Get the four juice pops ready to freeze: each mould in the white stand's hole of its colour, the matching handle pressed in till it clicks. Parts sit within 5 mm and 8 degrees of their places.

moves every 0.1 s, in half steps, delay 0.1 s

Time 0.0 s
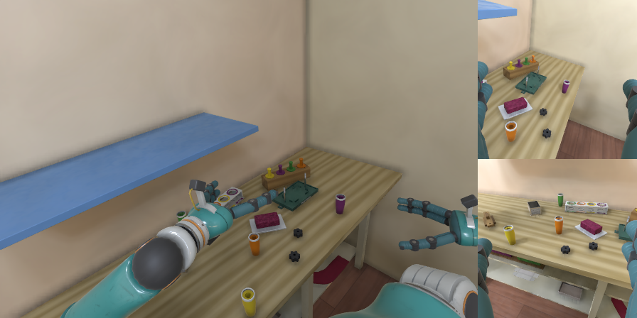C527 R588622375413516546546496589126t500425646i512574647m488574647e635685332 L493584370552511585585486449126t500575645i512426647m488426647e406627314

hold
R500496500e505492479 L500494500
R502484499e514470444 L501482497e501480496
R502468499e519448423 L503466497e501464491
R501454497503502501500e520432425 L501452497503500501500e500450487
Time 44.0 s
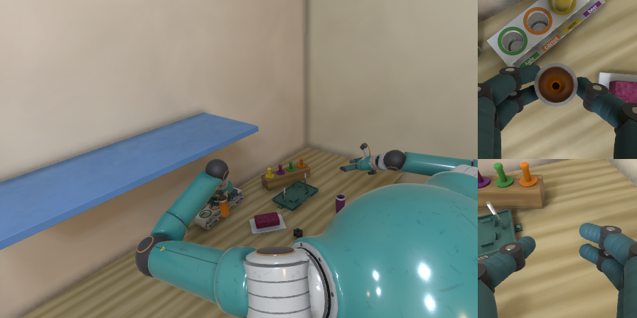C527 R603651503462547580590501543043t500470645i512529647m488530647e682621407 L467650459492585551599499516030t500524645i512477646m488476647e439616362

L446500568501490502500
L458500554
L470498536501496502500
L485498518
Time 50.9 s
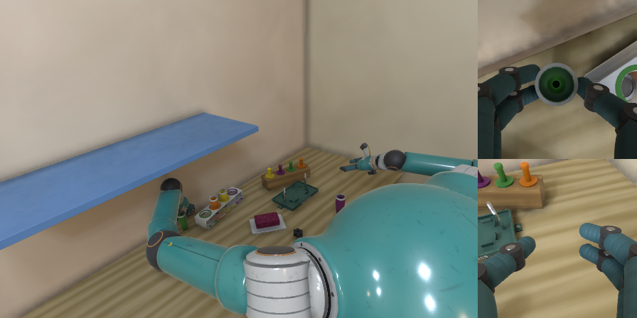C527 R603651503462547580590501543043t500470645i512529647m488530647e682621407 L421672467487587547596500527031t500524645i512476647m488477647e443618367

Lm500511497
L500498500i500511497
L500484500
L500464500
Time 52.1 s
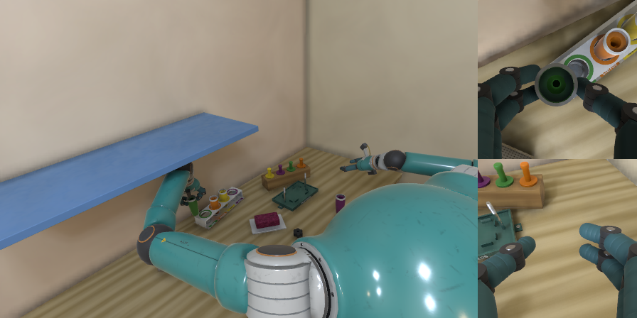C527 R603651503462547580590501543043t500470645i512529647m488530647e682621407 L439653466490589545598500521030t500523645i512476646m488477647e440611365

L526500497
L508502497499502498500
L500500500
hold
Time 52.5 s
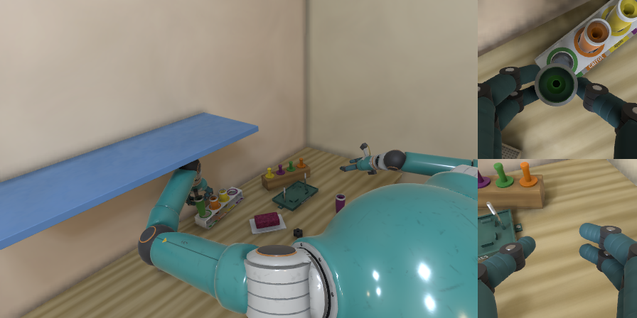C527 R603651503462547580590501543043t500470645i512529647m488530647e682621407 L444653465491589545598500519030t500523645i512476646m488477647e441612366

hold
hold
L501502515
L505508530501500502500
L507524542501500504500
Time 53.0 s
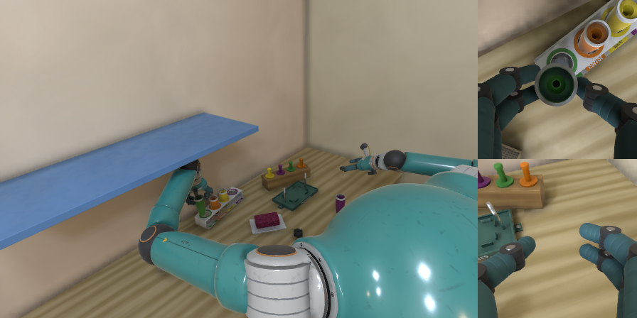C527 R603651503462547580590501543043t500470645i512529647m488530647e682621407 L444653466492589545598500519030t500523645i512476646m488477647e441612367

L507538542502500506500
L503546526
L502544512
L501540502
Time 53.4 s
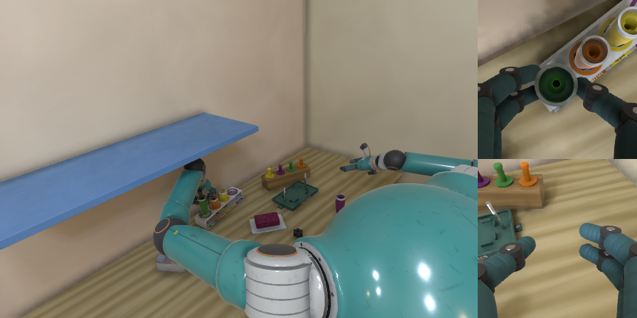C527 R603651503462547580590501543043t500470645i512529647m488530647e682621407 L445660474489589545598502519030t500523645i512476646m488477647e447614373

L500534500
L500526500
L500522500
L500518500
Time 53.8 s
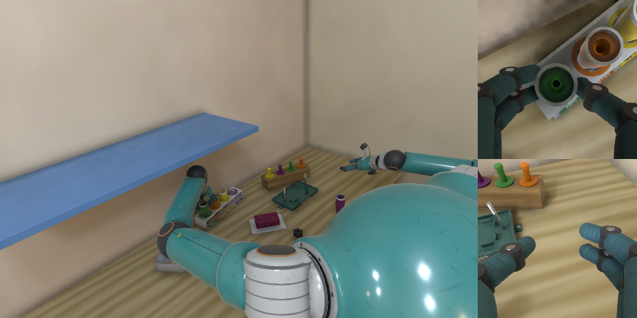C527 R603651503462547580590501543043t500470645i512529647m488530647e682621407 L445667475489588545598502519030t500523645i512476646m488477647e448617373

L500516500
hold
hold
hold
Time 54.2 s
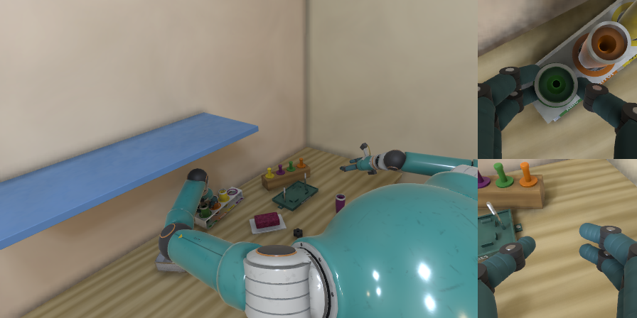C527 R603651503462547580590501543043t500470645i512529647m488530647e682621407 L445670475489588546598502519030t500523645i512476646m488477647e449618373

R493500486495498498500t500496500i500504500m500503500 Lt500490497i500508498m500508498
R484498467490496495500 L500502500t500497499i500503499m500503499
R474494452480494490500 L500500500t500501500i500499500m500499500
R468494439472492487500 Lt500502500i500498500m500498500
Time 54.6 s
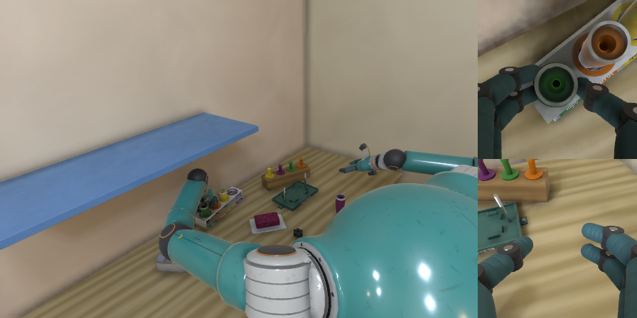C527 R601651498462552576590501544048t500467645i512532647m488532647e683619407 L445670475489588546598502519031t500524645i512476646m488477647e449618373

R466494436469490484500 L500500500t500503500i500497500m500497500
R466496436468490482500e488440536 L500496500t500504500i500496500m500496500
R468494439468490482500 L500480500t500504500i500496500m500495500
R469496439468490482500 L499460498t500503500m500497500
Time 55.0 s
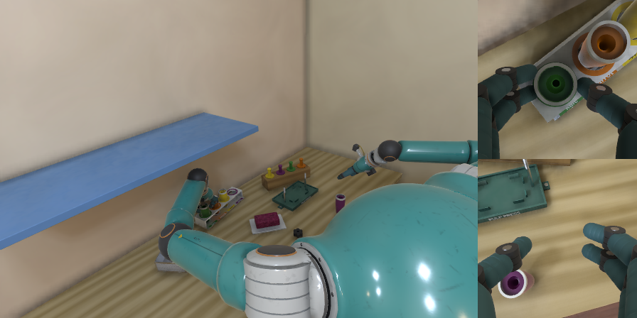C527 R594650484465572560586500550050t500466645i512533647m488532647e682607414 L445670475489588545598502519038t500528645i512472647m488473647e449618373

R469504439469490484500 L499436492500498500500t500502500i500499500
R470514445471490485500 L501422480500496500500
R478526463478492487500 L499428451500494500500
R489532481486496490500 L499450420500492500500
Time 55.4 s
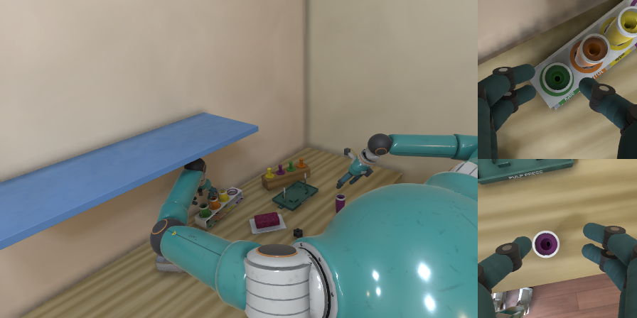C527 R588653471472587541583500556050t500466645i512533647m488532647e676605421 L446656472488588546598502521043t500530645i512470647m488471647e445613372

R495522493 L498474399500490500500e448504421
L499488390500490500500
R500500500 L500500387497490499500
L499504386497488499500
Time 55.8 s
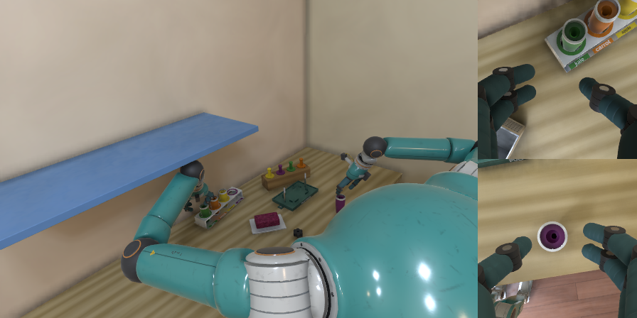C527 R587657470474589537582500557050t500466645i512533647m488532647e673609423 L445650450484588545596503528043t500530645i512470647m488471647e435612356

L499502386499488498500
L498502388499490498500
L499502392497492499500
L500502400498492501500
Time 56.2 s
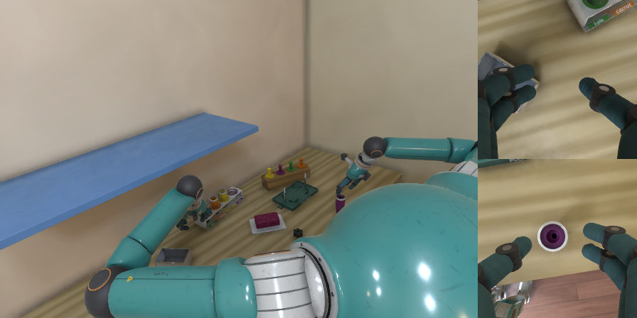C527 R587657470474589537582500557050t500466645i512533647m488532647e673609423 L445650426481588543593502536043t500530645i512470647m488471647e427609335

L499502422500494500500
L499502449
L499502475497498499500
hold
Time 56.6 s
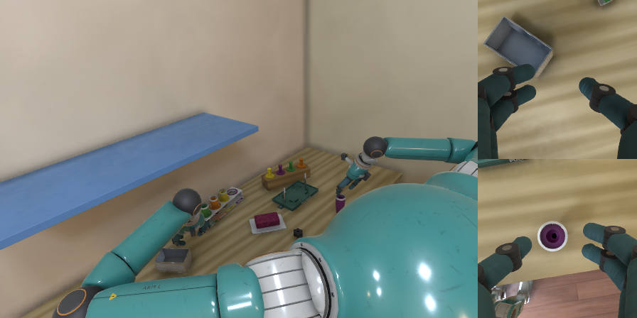C527 R587656470474589537582500557050t500466645i512533647m488532647e673609423 L445650411480588543592502539043t500530645i512470647m488471647e425603319

L500500500
hold
R500502500
R492512501
R486526503t500504500i500495500m500495500
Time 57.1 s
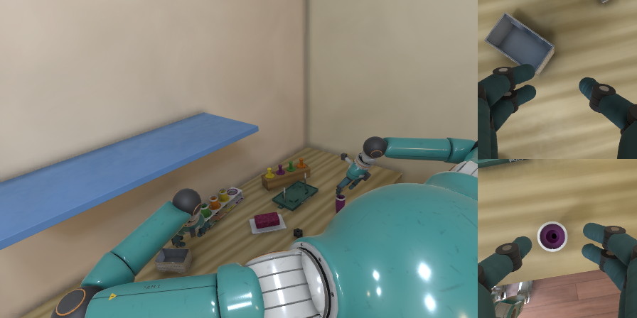C527 R587657470474589537582500557050t500466645i512533647m488532647e673609423 L445651410480589542592503539043t500530645i512470647m488471647e425602318

R488540502t500505500m500494500
R496548499t500505500i500495500
R499542498t500505500i500494500m500494500
R500530500500498500500t500505500i500494500m500494500
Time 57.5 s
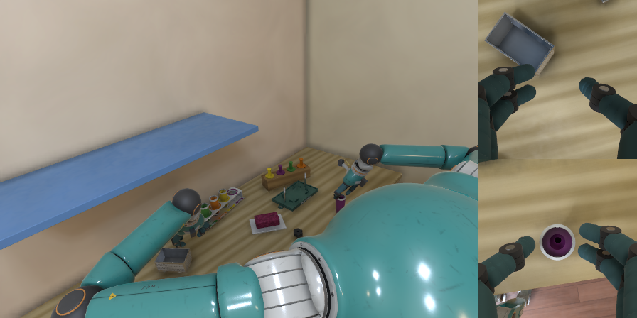C527 R585664470474589537582500557041t500470645i512529647m488528647e671615424 L445651410480589542592503539043t500530645i512470647m488471647e425602318

R500516500t500505500i500494500m500494500
Rt500505500i500494500m500494500
Rt500503499i500498499m500498499
Rt500508498i500494498m500494498
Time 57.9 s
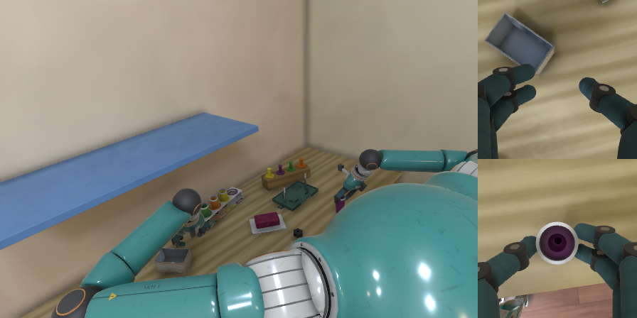C527 R585668470474589537582500558032t500474646i512524647m488523647e671617423 L445651410480589542592503539043t500530645i512470647m488471647e425602318

Rt500513495i500490496m500491496
Rt500515495i500489496m500489496
Ri500488497m500489497
R500500500
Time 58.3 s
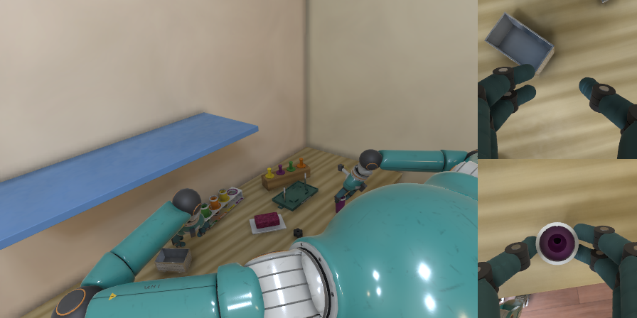C527 R585668470474589537582500558030t500475645i512523646m488522646e671617423 L445651410480589542592503539043t500530645i512470647m488471647e425602318

R500498500
R500484500
R501468502
R499446503
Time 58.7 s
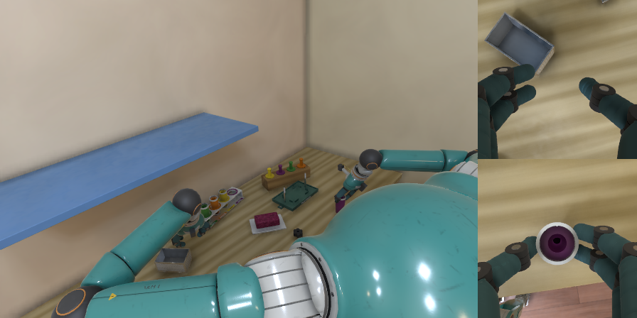C527 R585667470474589537582500558030t500475645i512523647m488521646e671617423 L445651410480589542592503539043t500530645i512470647m488471647e425602318

R499430503e500458513
R498416501e498450513
R498410501e500454511
R499426503e497464510
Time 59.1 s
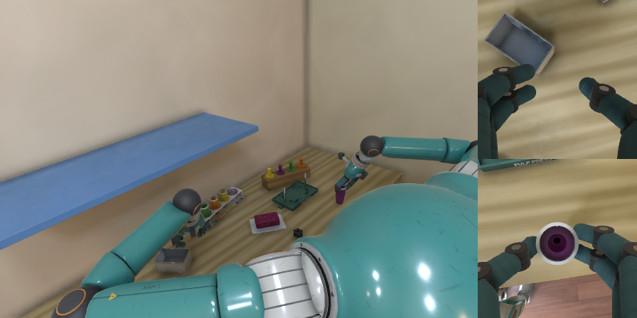C527 R585653470474589537582500558030t500475645i512523647m488521646e671609426 L445651410480589542592503539043t500530645i512470647m488471647e425602318

R500452500
R500474500
R500490500
hold
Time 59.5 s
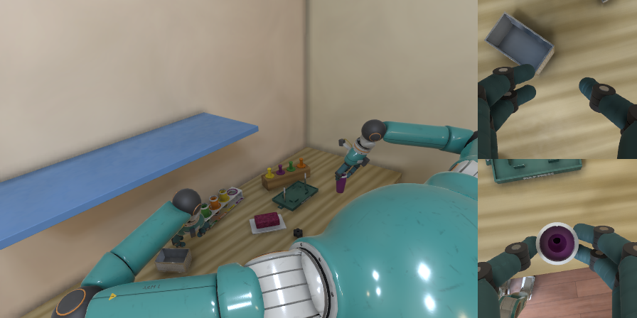C527 R585641470474589537582500558030t500475645i512523647m488521646e671603427 L445651410480589542592503539043t500530645i512470647m488471647e425602318

hold
B501500501
B505502510
B512505527
B520508545
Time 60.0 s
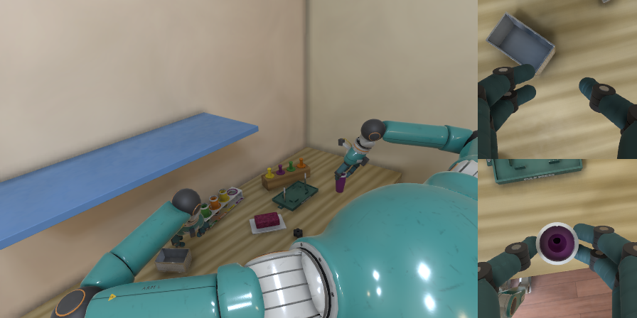C527 R584641471474589537581500559030t500475645i512523647m488521646e669603429 L444650410479588542591503540043t500530645i512470647m488471647e424602318

B526511557
B528512561
B527511558
B522509549
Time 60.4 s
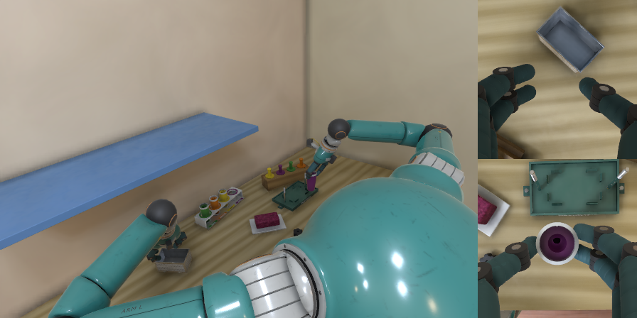C527 R553642479469589532571500570030t500475645i512523647m488521646e645603450 L425651397473589538584503554043t500530645i512470647m488471647e420602303

B515506533
B506502514
hold
hold
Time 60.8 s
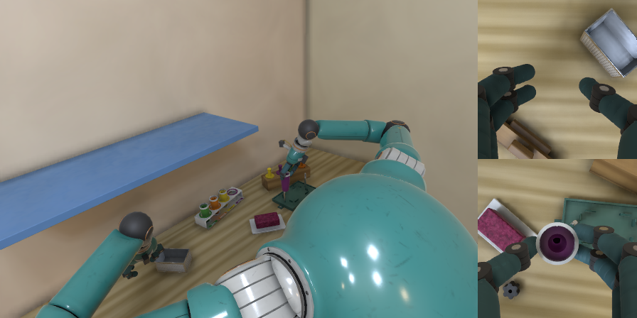C527 R532642482466590528563500577030t500475645i512523647m488521646e627603463 L413651387470589535578502562043t500530645i512470647m488471647e418602293

hold
hold
hold
hold
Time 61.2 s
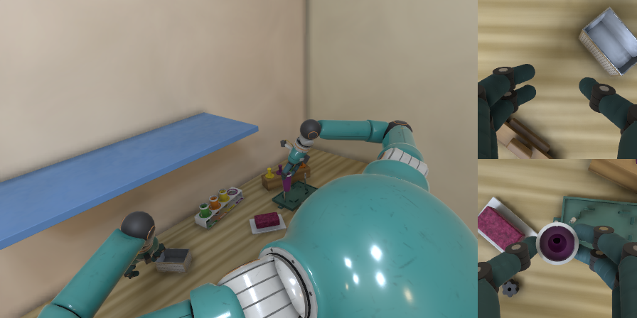C527 R534642482465589529564500577030t500475645i512523647m488521646e628603463 L414651387469589535578503562043t500530645i512470647m488471647e419602293

hold
R486500507500498500500
R467500516500496500500
R444500527500492500500
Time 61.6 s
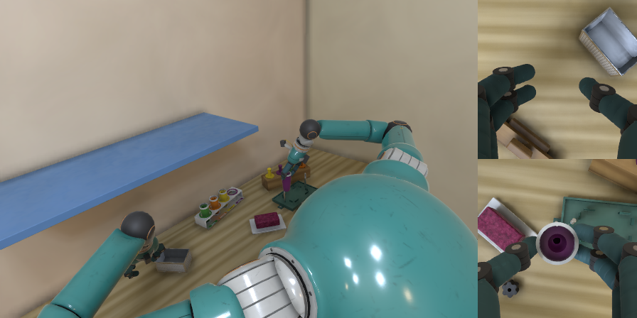C527 R532642483465589529563500577030t500475645i512523647m488521646e626604463 L414650387469589535578503562043t500530645i512470647m488471647e419602293

R426500537499488498500
R412500544499486498500
R406500547499484498500
R404500547499482498500
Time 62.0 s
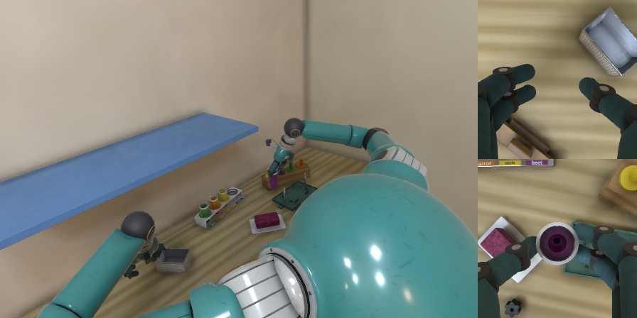C527 R517641490464590525557500582030t500475645i512523647m488521646e610610469 L414651387469589535578503562043t500530645i512470647m488471647e419602293

R406500547500482500500
R406502547500482500500
R410506545500482500500
R425520540500486500500
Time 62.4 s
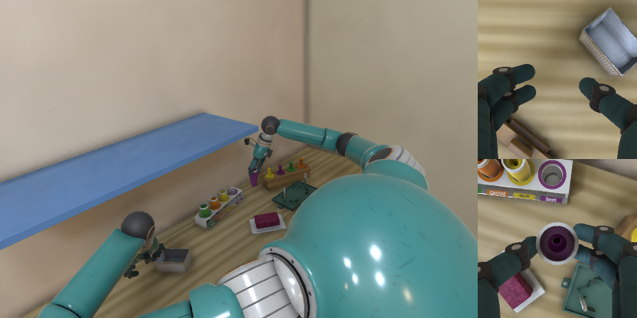C527 R497641500462591519546500589030t500475645i512523647m488521646e588613472 L414651387469589535578503562043t500530645i512470647m488471647e419602293

R445536530500490500500
R470542517500494500500
R488536507503496501500
R499524503
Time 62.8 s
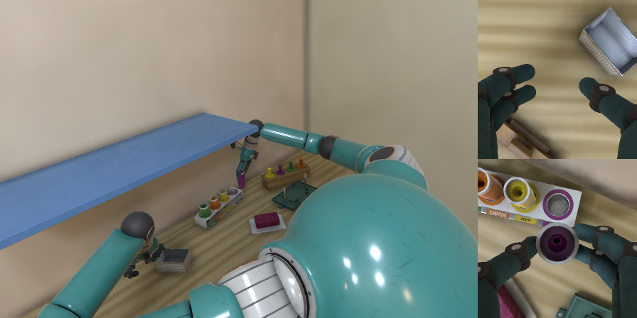C527 R484647506462591515538501593030t500475645i512523647m488521646e574614471 L414651387469589535578503562043t500530645i512470647m488471647e419602293

hold
hold
hold
R485500505
